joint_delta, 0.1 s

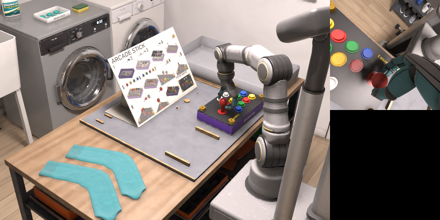R joints 46 11 15 100 -7 78 159, 373 -219 115, 45 -7 -89, -88 13 -45, 39, tips 12 14 104, 18 65 105, 4 66 106. Torso joints 499. Base. Camera -305 1063 1023, 50 -66 -55, -79 -61 1

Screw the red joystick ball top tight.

R512489509515467475284499t500500500i500500500m500500500 B500500500
